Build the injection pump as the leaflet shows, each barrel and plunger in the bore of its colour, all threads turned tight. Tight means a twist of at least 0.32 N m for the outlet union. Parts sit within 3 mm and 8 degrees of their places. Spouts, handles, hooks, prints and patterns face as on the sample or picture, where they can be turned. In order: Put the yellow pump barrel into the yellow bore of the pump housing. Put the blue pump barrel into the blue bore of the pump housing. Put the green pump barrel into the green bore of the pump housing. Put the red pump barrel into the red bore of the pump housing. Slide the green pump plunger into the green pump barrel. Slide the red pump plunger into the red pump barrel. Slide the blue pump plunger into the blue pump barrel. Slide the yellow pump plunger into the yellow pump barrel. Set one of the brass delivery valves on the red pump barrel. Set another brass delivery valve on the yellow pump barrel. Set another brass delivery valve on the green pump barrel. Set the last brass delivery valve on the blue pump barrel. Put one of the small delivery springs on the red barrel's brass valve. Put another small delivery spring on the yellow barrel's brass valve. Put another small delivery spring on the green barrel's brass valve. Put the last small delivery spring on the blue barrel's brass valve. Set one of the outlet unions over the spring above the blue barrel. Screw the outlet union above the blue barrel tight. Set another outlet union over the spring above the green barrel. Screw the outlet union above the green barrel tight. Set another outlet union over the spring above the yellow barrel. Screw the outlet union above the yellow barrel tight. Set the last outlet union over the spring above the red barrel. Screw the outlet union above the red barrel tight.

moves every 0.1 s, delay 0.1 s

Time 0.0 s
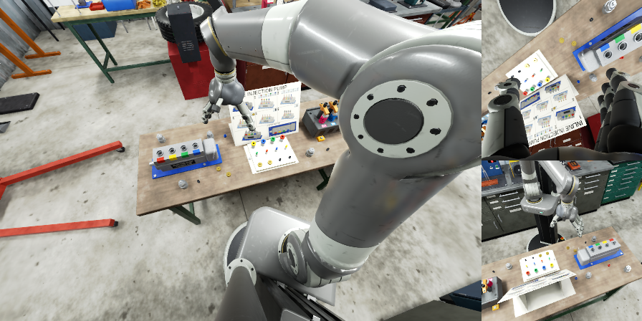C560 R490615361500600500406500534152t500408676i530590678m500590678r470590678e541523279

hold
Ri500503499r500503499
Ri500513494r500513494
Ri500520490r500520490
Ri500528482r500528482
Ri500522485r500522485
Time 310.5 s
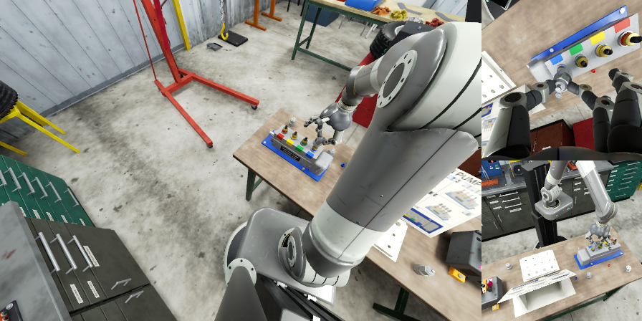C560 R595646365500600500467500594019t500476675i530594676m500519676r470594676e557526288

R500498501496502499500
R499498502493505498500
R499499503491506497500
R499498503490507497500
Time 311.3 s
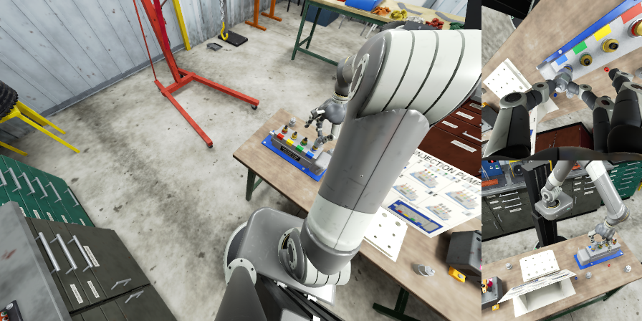C560 R595645366504598480480520596019t500476675i530594676m500519676r470594676e554532299

hold
hold
hold
hold
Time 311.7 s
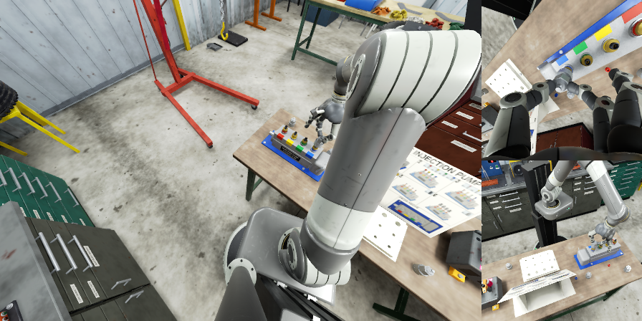C560 R595645366504598480481521596019t500476675i530594676m500519676r470594676e554532300

R500499500
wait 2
R500505501
R500511501
R500515501
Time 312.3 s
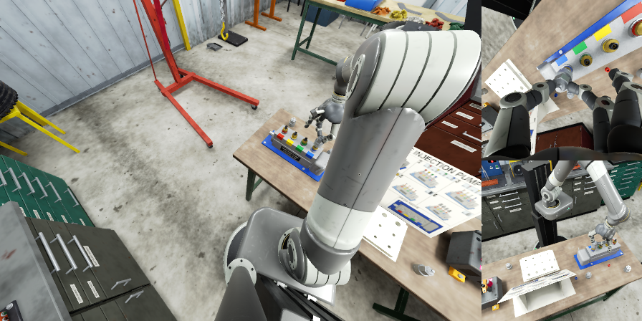C560 R595646366504598480481521596019t500476675i530594676m500519676r470594676e554533301

R500515500
R500512499
R500507499
R500502500
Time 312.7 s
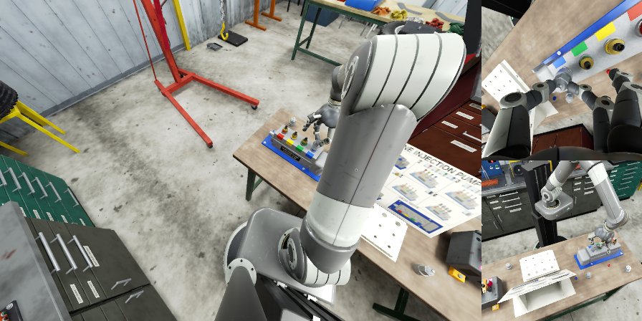C560 R595652366504598480481521596019t500476675i530594676m500519676r470594676e554535304

hold
hold
R501502500
R501505499
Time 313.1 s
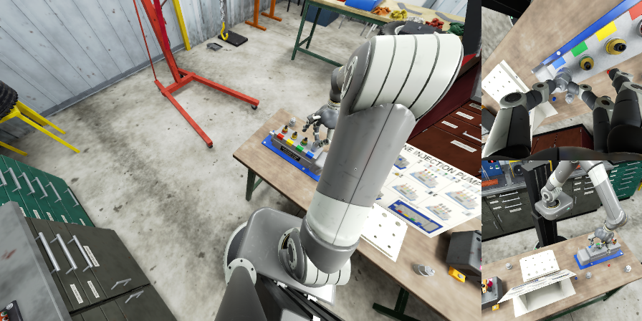C560 R595653366504598480481521596019t500476675i530594676m500519676r470594676e554535304

R500505499
R500504500
R500503500
R500503500
